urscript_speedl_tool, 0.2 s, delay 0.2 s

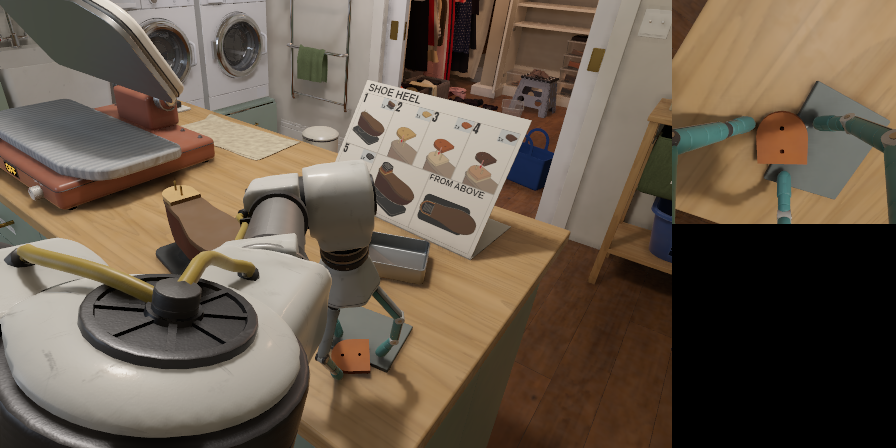R 44 522 509, 10 98 17, 50 -20 84, 69, tips 0 -41 199, 36 21 200, -35 21 200. Base. Camera 543, 2 51 86, 100 -4 0

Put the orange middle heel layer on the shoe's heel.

speedl(in_tool([-0.001, 0.009, -0.017, 0.21, 0.00, 0.00]), a=5)
rq_move(153)
set_thumb([0.000, 0.000, 0.000])
set_index([0.000, 0.000, 0.000])
set_middle([0.000, 0.000, 0.000])
set_base([0.000, 0.000, 0.00])
